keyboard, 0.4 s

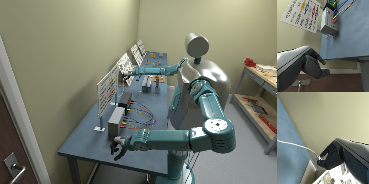R -102 644 1454, -38 83 42, -91 -41 0, 1, tips 15 34 124, 16 56 125, 7 44 65. L -69 637 500, -39 90 -19, 57 7 -82, 9, tips 15 -29 124, 16 -65 125, 6 -43 74. Base. Camera 770, 4 48 88, 100 -8 0

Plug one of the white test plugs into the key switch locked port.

R> x1 L> a1 B -34 59 0.0
